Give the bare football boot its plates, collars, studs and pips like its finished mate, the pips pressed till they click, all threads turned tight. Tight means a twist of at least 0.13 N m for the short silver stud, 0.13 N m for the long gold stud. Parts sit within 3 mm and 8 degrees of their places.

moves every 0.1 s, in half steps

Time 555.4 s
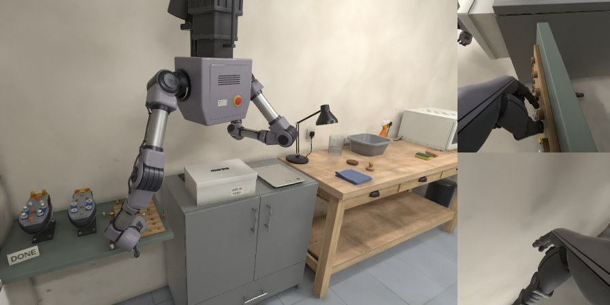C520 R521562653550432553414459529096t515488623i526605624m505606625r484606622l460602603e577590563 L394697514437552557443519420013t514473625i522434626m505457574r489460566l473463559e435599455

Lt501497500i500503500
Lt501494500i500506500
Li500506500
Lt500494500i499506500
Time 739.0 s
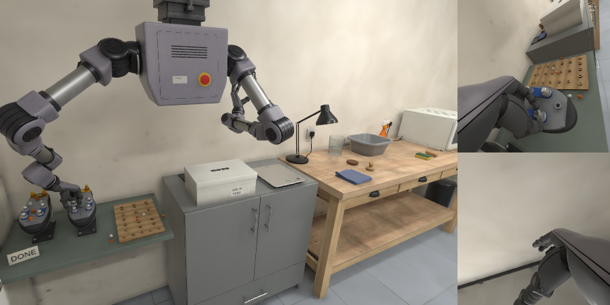C520 R529537601565432534427459555096t515488623i526605624m505606625r484606622l460602603e553566498 L340656495500600499471499404011t515472625i522435626m505456572r489459565l473462558e358548428

L501500499501428501500r500501502
L500500500501436501500l500500501
L501500499503438503500
L501500499503440503500
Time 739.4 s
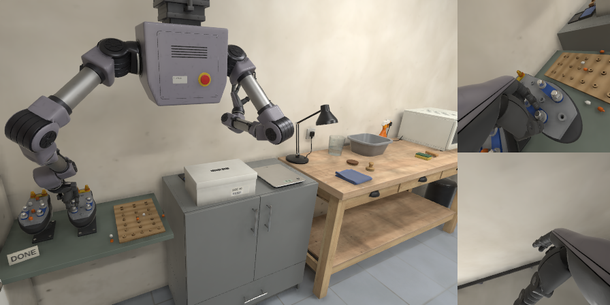C520 R529537601565432534428459555096t515488623i526605624m505606625r484606622l460602603e553566498 L340656495501600499518499402012t515473624i522435626m505456574r489460566l473462559e371551421

L503500497501440501500
L501500499499440501500
L501502499500438503500
L501502501500438503500
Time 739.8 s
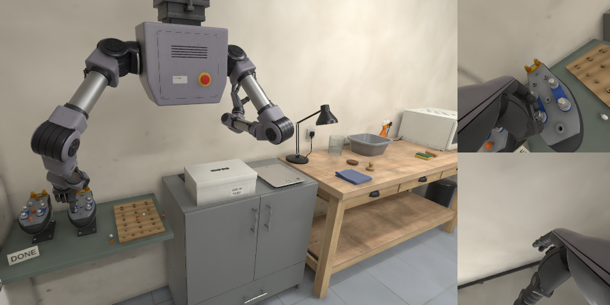C520 R529537601565432534428459555096t515488623i526605624m505606625r484606622l460602603e553566498 L340656494500600499558499419012t515473624i522435626m505456574r489460566l473462560e386558420

L503502500501436501500
L501500499501422501500
L501500496501406501500
L503500500501398501500
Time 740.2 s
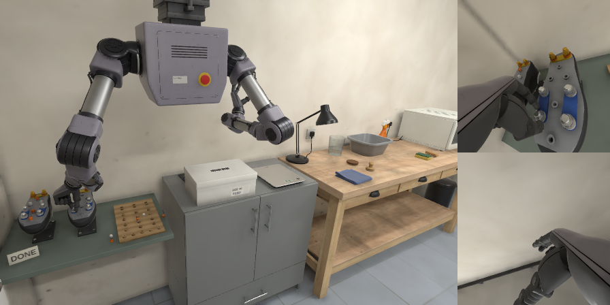C520 R529537601565432534428459555096t515488623i526605624m505606625r484606622l460602603e553566498 L341656494500600500594500467012t515473624i522435626m505456574r489460566l473462560e398565424

L501500501500396500500
L503500500499396499500
L503500500499396499500
L504500501497398500500
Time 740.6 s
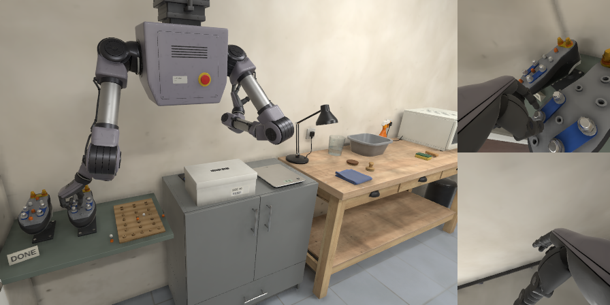C520 R529537601565432534428459555096t515488623i526605624m505606625r484606622l460602603e553566498 L341656494500600501591499542012t515473624i522435626m505456574r489460566l473462560e407577439

L503500503497398500500
L503500503499396499500
L503500503499394499500
L501500501499396499500
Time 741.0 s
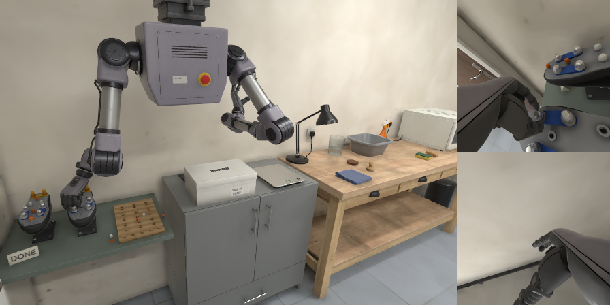C520 R529537601565432534427459555096t515488623i526605624m505606625r484606622l460602603e553566498 L342656494499600501536500593012t515473624i522435626m505456574r489460566l473462560e402585455

L500500503500398497500
L499500501499432496500
L499500501497472497500
L503502500
